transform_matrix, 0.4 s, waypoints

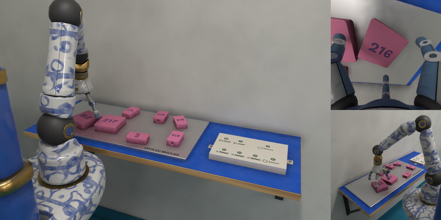R 411 167 59, 1 5 -100, 33 94 5, 142, tips 0 -95 139, 68 39 146, -67 39 146. Base. Camera -582 -606 584, 85 34 -40, 37 -93 0
matrix: -0.945 0.326 0.012 0.411 0.326 0.944 0.052 0.167 0.006 0.053 -0.999 0.059; gripper: 0.142; thumb: 0.000 -0.095 0.139; index: 0.068 0.039 0.146; middle: -0.067 0.039 0.146
base: 0.000 0.000 0.000

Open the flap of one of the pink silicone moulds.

matrix: -0.945 0.317 -0.086 0.397 0.328 0.923 -0.202 0.127 0.015 -0.219 -0.976 0.083; thumb: 0.000 -0.080 0.146; index: 0.070 0.040 0.147; middle: -0.068 0.039 0.146
base: 0.000 0.000 0.001
